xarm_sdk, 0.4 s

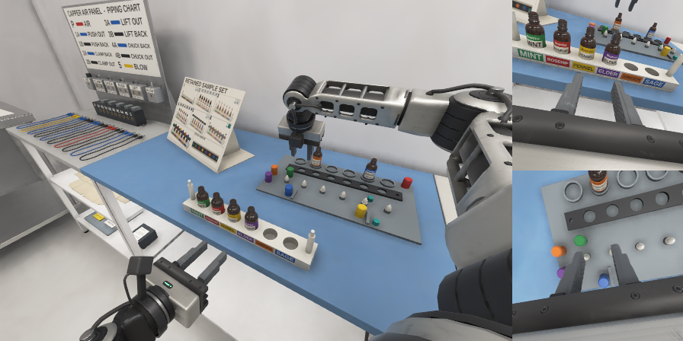R 487 -473 125, 20 -37 -91, -89 -46 0, 38. L 384 -123 45, 43 -88 -17, -90 -44 0, 41. Base. Camera 113 -50 422, 69 -47 -55, -57 -82 0
right.set_servo_cartesian([487.3, -473.0, 124.9, -179.8, -24.6, -62.4])
right.set_gripper_position(295)
left.set_servo_cartesian([383.5, -123.4, 44.6, -179.9, -80.0, -64.1])
left.set_gripper_position(316)
base.move(0.0, 0.0, 0.0)

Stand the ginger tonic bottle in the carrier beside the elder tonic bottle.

right.set_servo_cartesian([520.1, -572.1, 126.4, -179.6, -25.0, -62.6])
